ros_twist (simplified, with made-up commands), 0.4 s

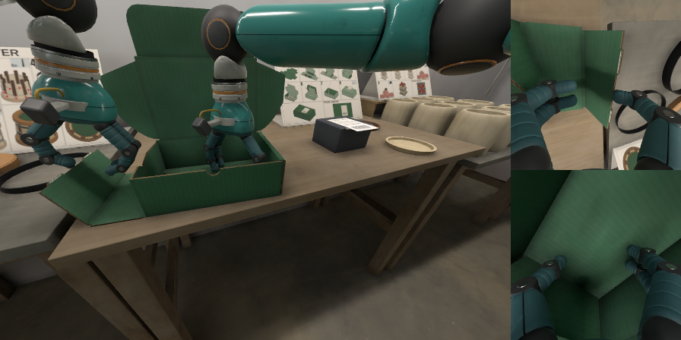R 514 -64 799, 1 0 -100, 73 69 1, 85, tips 0 -52 145, 12 51 147, -12 51 147. L 512 187 841, 1 26 -97, 2 97 26, 45, tips 0 30 129, 12 -32 132, -12 -32 132. Base. Head -15 31. Camera 188 -23 994, 83 -22 -51, -26 -97 0

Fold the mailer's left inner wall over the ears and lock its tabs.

right_twist: {linear: {x: 0.000, y: 0.000, z: 0.000}, angular: {x: 0.00, y: 0.00, z: 0.00}}
right_gripper: {position: 0.085}
right_thumb: {thumb_x: 0.000, thumb_y: 0.000, thumb_z: 0.000}
right_index: {index_x: 0.000, index_y: 0.000, index_z: 0.000}
right_middle: {middle_x: 0.000, middle_y: 0.000, middle_z: 0.000}
left_twist: {linear: {x: 0.002, y: 0.087, z: -0.011}, angular: {x: -0.48, y: 0.03, z: 0.01}}
left_gripper: {position: 0.042}
left_thumb: {thumb_x: 0.000, thumb_y: 0.008, thumb_z: 0.001}
left_index: {index_x: 0.000, index_y: 0.005, index_z: 0.000}
left_middle: {middle_x: 0.000, middle_y: 0.005, middle_z: 0.000}
cmd_vel: {linear: {x: 0.000, y: 0.000}, angular: {z: 0.000}}
head: {pan: 0.00, tilt: 0.00}
